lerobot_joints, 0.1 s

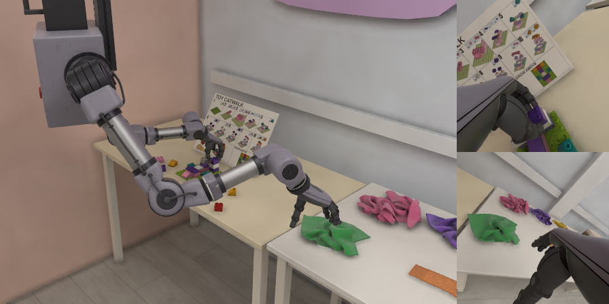R joints 23 23 87 24 -73 -1, 592 -425 195, 0 0 -100, 100 0 0, 96, tips 15 -12 123, 26 105 124, 5 106 125, -16 106 122, -40 102 103. L joints 11 8 77 -7 -54 25, 547 365 46, 0 -1 -100, -93 -37 0, 30, tips 15 -24 124, 22 -69 125, 5 -69 126, -12 -43 56, -28 -40 51. Torso joints 527. Base. Camera -3 -1400 910, 30 86 -41, 95 -33 1
{"right_j1.pos": 22.7, "right_j2.pos": 23.4, "right_j3.pos": 87.4, "right_j4.pos": 23.6, "right_j5.pos": -73.3, "right_j6.pos": -1.1, "right_grip.pos": 100, "right_thumb_x.pos": 15.0, "right_thumb_y.pos": -12.1, "right_thumb_z.pos": 123.1, "right_index_x.pos": 25.9, "right_index_y.pos": 105.4, "right_index_z.pos": 124.4, "right_middle_x.pos": 5.0, "right_middle_y.pos": 106.3, "right_middle_z.pos": 125.3, "right_ring_x.pos": -16.1, "right_ring_y.pos": 106.2, "right_ring_z.pos": 121.7, "right_little_x.pos": -39.7, "right_little_y.pos": 102.0, "right_little_z.pos": 103.2, "left_j1.pos": 11.5, "left_j2.pos": 7.6, "left_j3.pos": 77.3, "left_j4.pos": -6.8, "left_j5.pos": -54.3, "left_j6.pos": 24.8, "left_grip.pos": 31, "left_thumb_x.pos": 14.8, "left_thumb_y.pos": -23.6, "left_thumb_z.pos": 124.2, "left_index_x.pos": 22.4, "left_index_y.pos": -68.9, "left_index_z.pos": 125.3, "left_middle_x.pos": 5.0, "left_middle_y.pos": -68.6, "left_middle_z.pos": 125.5, "left_ring_x.pos": -11.7, "left_ring_y.pos": -42.5, "left_ring_z.pos": 55.6, "left_little_x.pos": -27.7, "left_little_y.pos": -40.0, "left_little_z.pos": 50.8, "t1.pos": 527.4, "forward.pos": 0.0, "left.pos": 0.0, "turn_left.pos": 0.0}

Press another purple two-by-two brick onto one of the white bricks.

{"right_j1.pos": 22.6, "right_j2.pos": 23.3, "right_j3.pos": 87.4, "right_j4.pos": 23.6, "right_j5.pos": -73.3, "right_j6.pos": -1.1, "right_grip.pos": 100, "right_thumb_x.pos": 15.0, "right_thumb_y.pos": -12.0, "right_thumb_z.pos": 123.1, "right_index_x.pos": 25.9, "right_index_y.pos": 105.4, "right_index_z.pos": 124.4, "right_middle_x.pos": 5.0, "right_middle_y.pos": 106.3, "right_middle_z.pos": 125.3, "right_ring_x.pos": -16.1, "right_ring_y.pos": 106.2, "right_ring_z.pos": 121.8, "right_little_x.pos": -39.7, "right_little_y.pos": 102.0, "right_little_z.pos": 103.2, "left_j1.pos": 10.3, "left_j2.pos": 8.5, "left_j3.pos": 82.4, "left_j4.pos": -5.3, "left_j5.pos": -58.0, "left_j6.pos": 23.7, "left_grip.pos": 42, "left_thumb_x.pos": 14.8, "left_thumb_y.pos": -17.6, "left_thumb_z.pos": 124.2, "left_index_x.pos": 22.9, "left_index_y.pos": -75.9, "left_index_z.pos": 125.3, "left_middle_x.pos": 5.0, "left_middle_y.pos": -75.6, "left_middle_z.pos": 125.6, "left_ring_x.pos": -11.7, "left_ring_y.pos": -41.5, "left_ring_z.pos": 58.6, "left_little_x.pos": -27.6, "left_little_y.pos": -39.6, "left_little_z.pos": 52.8, "t1.pos": 527.6, "forward.pos": 0.0, "left.pos": 0.0, "turn_left.pos": 0.0}
